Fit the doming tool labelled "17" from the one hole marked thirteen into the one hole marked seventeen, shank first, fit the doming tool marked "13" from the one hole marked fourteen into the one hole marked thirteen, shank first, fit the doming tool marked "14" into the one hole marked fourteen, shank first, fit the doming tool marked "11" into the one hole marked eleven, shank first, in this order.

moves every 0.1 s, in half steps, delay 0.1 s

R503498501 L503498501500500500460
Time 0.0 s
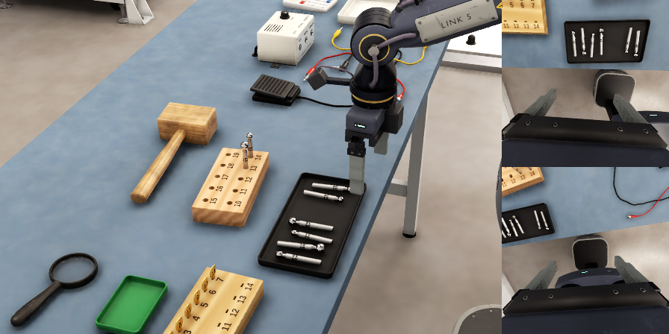C534 R569647580500600500543500590110e636583620 L538669497500600500543500590110e609581484

L497500510501500502460
L487502522501500504460
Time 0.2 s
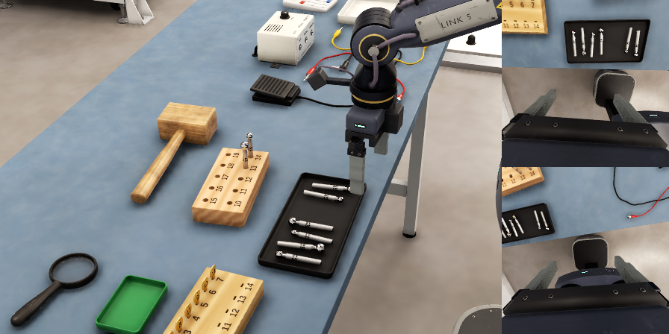C534 R569647580500600500543500590110e636583620 L537669498500600500543500590110e609581484

L474506541502500506500
L463512556503500509460
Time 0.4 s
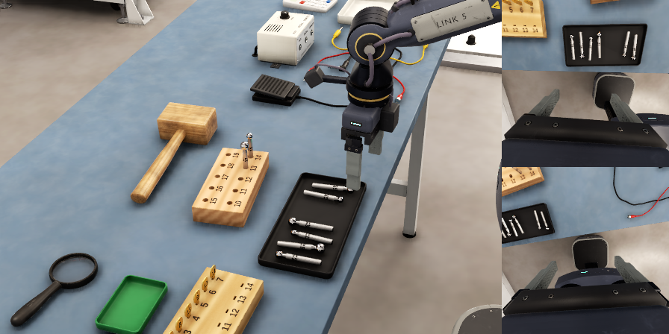C534 R569647580500600500543500590110e636583620 L535670501498600501543500590091e608581484

L453516570506500511460
L447518578507498512460
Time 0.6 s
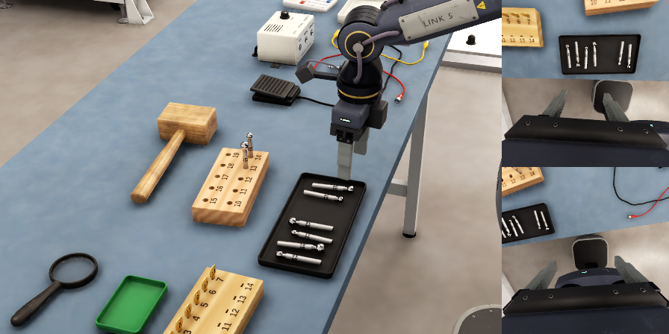C534 R569647580500600500543500590110e636583620 L529672510494600503543500590055e601582485

L446520579507498512467
L446520579507500512500
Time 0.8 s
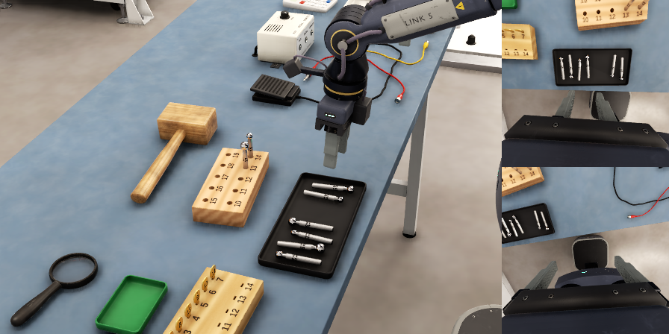C534 R569647581500600500543500590110e636583620 L523674518490599505542500591026e594583488

L443522582505500513500
L443524578505498513500
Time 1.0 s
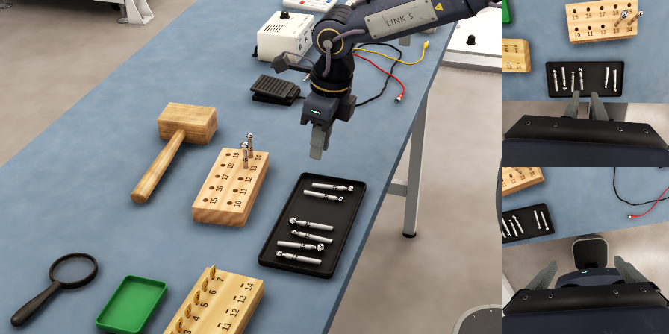C534 R569647580500600500543500590110e636583620 L518676525486599507543500590022e591584489

L445526577507498512500
L444528575507500514500
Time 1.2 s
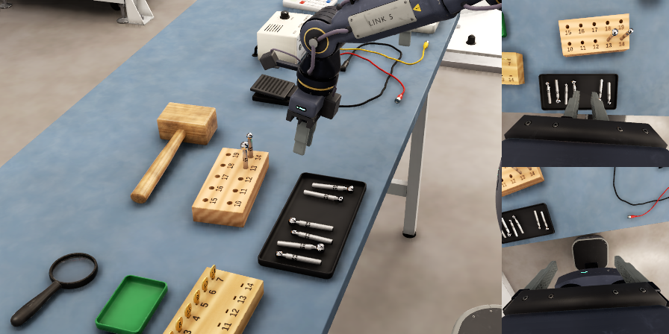C534 R569647581500600500543500590110e636583620 L511679534482598508542500591022e584586493

L446530575507500514500
L444536573505500513500
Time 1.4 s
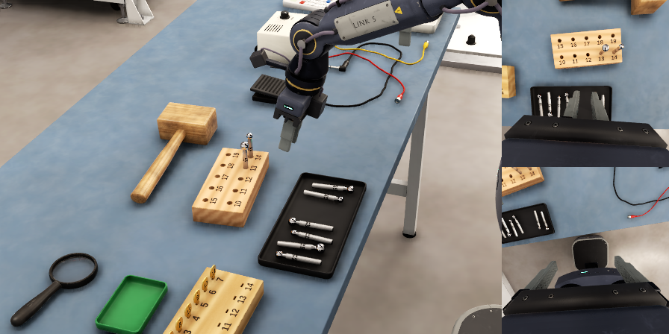C534 R569647580500600500543500590110e636583620 L505683542477597511542500591022e578589497

L446540568505500513500
L451544558507498512500
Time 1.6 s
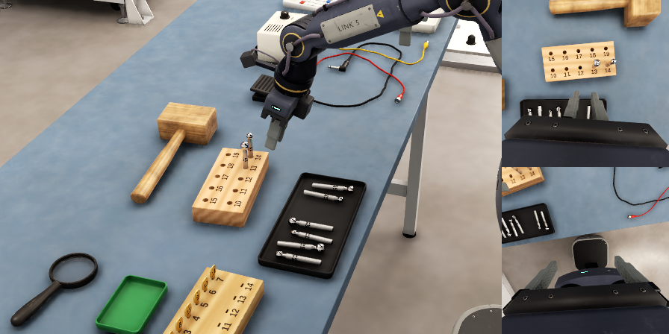C534 R569647581500600500543500590110e636583620 L498687550473596512542500591022e572592502

L462544543506498511500
L472540527503500509500
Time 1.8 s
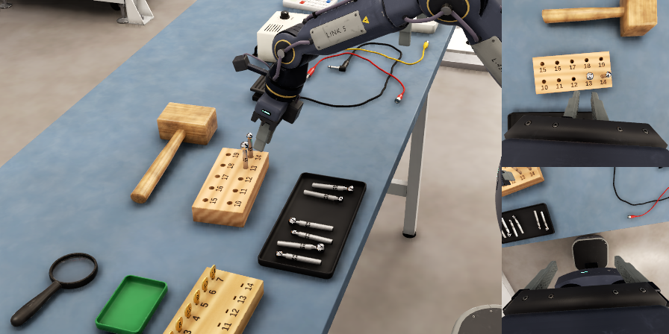C534 R569647581500600500543500590110e636583620 L493692556469594514541500591022e567596507

L485526512
L497510503
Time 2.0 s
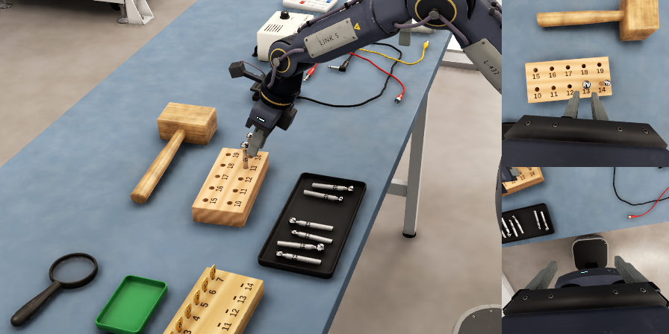C534 R569647581500600500543500590110e636583620 L490696559466593515541500591022e564599511

hold
hold
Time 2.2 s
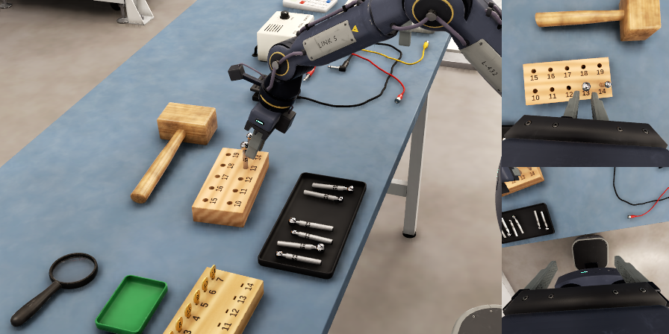C534 R569647581500600500543500590110e636583620 L490697559466593515541500591022e563599511

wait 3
L504496499
hold
hold
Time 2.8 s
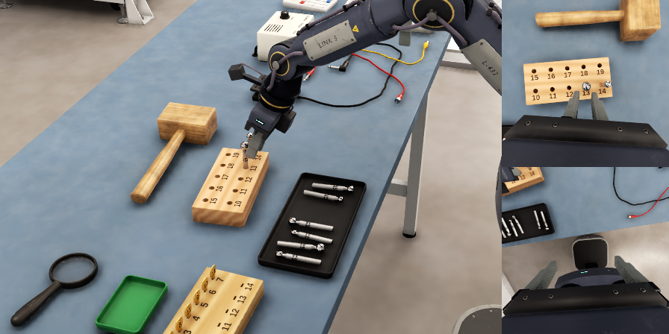C534 R569647581500600500543500590110e636583620 L490697559466593515541500591022e563599511

L501502502
L495516504
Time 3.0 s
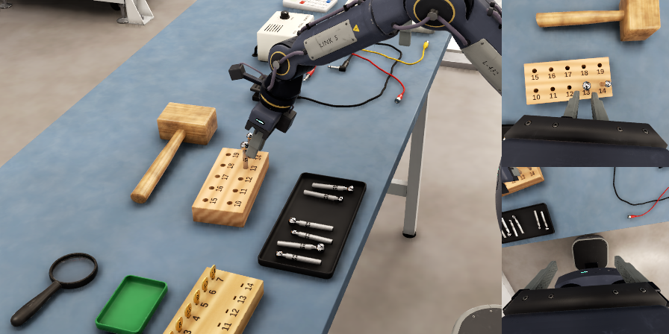C534 R569647581500600500543500590110e636583620 L490697558466593515541500591022e563599511

L488532507
L488536507
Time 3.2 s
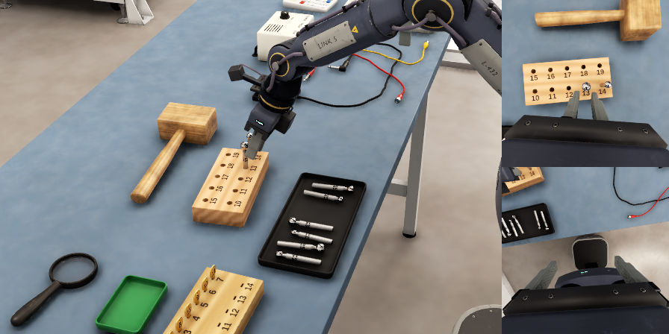C534 R569647581500600500543500590110e636583620 L489698559466593515541500591022e562600512

L489530506501500502478
L495518504
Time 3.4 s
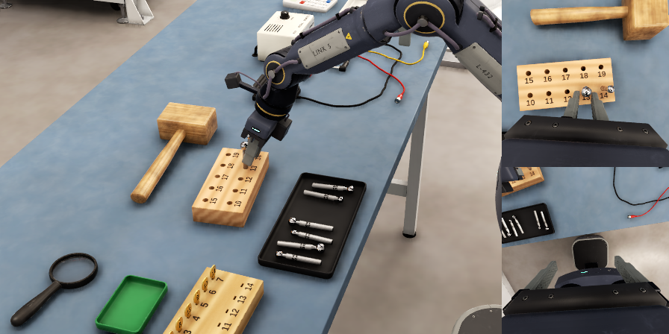C534 R569647581500600500543500590110e636583620 L487704560466593515541500591022e559604514

L500506500
L502500499
